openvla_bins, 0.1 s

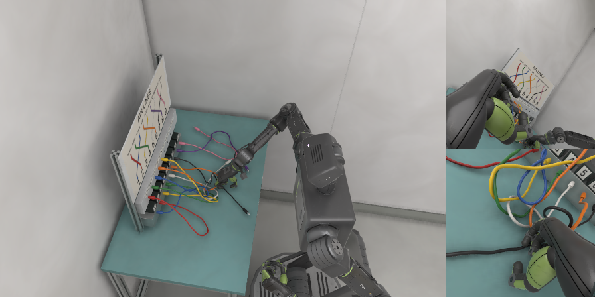R 20 199 2101, 10 72 69, -99 11 2, 18, tips 17 24 106, 17 70 108, 6 44 72, -10 40 63, -22 39 57. L 186 423 1592, -8 -82 57, 87 22 43, 17, tips 17 -25 106, 17 -69 108, 6 -44 75, -10 -40 66, -21 -39 59. Base. Camera 1746, -2 -64 -77

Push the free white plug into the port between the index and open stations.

128 128 128 128 128 128 52 128 128 128 127 129 128 128 128 128 128 128 129 128 128 128 128 128 128 128 128 128 45 128 128 128 128 128 128 128 128 128 128 128 128 128 128 128 128 128 128
